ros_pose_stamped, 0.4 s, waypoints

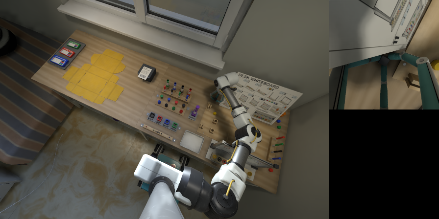R 706 -141 12, 0 0 -100, -99 15 1, 20, tips 0 -15 200, 15 8 200, -15 8 200. Base. Camera 68 18 1094, 32 16 -93, 42 -91 0
pose: {position: {x: 0.7055, y: -0.1411, z: 0.0118}, orientation: {x: 0.652, y: -0.759, z: -0.003, w: 0.000}}
gripper: {position: 0.0195}
thumb: {thumb_x: 0.0000, thumb_y: -0.0153, thumb_z: 0.1997}
index: {index_x: 0.0147, index_y: 0.0078, index_z: 0.2005}
middle: {middle_x: -0.0145, middle_y: 0.0078, middle_z: 0.1998}
base: {forward: 0.0000, left: 0.0000, turn_left: 0.000}

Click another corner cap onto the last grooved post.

pose: {position: {x: 0.7030, y: -0.1393, z: 0.0882}, orientation: {x: 0.661, y: -0.750, z: -0.003, w: -0.001}}
gripper: {position: 0.0049}
thumb: {thumb_x: 0.0000, thumb_y: -0.0115, thumb_z: 0.1988}
index: {index_x: 0.0021, index_y: 0.0030, index_z: 0.1965}
middle: {middle_x: -0.0029, middle_y: 0.0033, middle_z: 0.1962}
base: {forward: 0.0002, left: -0.0001, turn_left: 0.000}
